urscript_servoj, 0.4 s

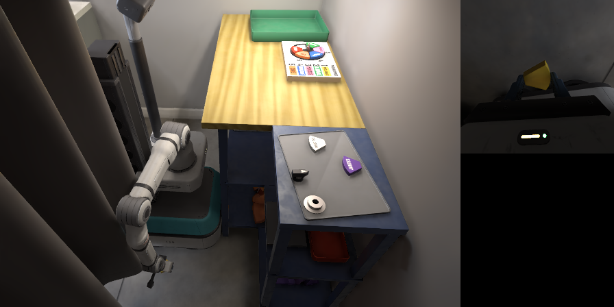R joints 99 84 97 -3 19 1, 0 -350 99, 4 34 -94, -99 13 0, 50. Torso joints 108. Base. Camera 365 -912 1517, -5 70 -72, 100 6 0
servoj([1.7306, 1.4731, 1.6914, -0.0476, 0.3260, 0.0161])
rq_move(138)
set_torso([0.108])
set_base([0.000, 0.000, 0.0000])

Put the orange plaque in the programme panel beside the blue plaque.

servoj([1.7303, 1.4806, 1.6832, -0.0489, 0.3266, 0.0177])
rq_move(149)
set_torso([0.149])
